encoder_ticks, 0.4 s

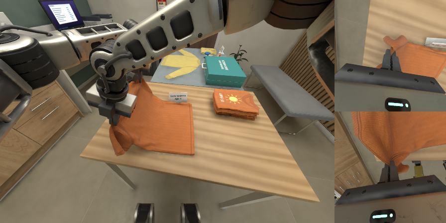R joints 122 -10 -114 89 -56 46 92, 354 176 168, 4 33 -94, -13 -94 -33, 3. L joints 97 16 -96 57 -97 86 -147, 618 141 167, 22 15 -96, -12 -98 -17, 3. Torso joints 378. Base. Head 0 46. Camera 121 0 452, 70 0 -72, 0 -100 0
3431,1940,749,3066,1413,2569,3097,3,3148,2226,960,2691,939,3028,379,3,378,0,0,2048,2049,2569

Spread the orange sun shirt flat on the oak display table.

3446,1973,730,3101,1408,2553,3125,0,3144,2157,964,2626,939,3020,346,0,378,0,0,2074,2048,2567
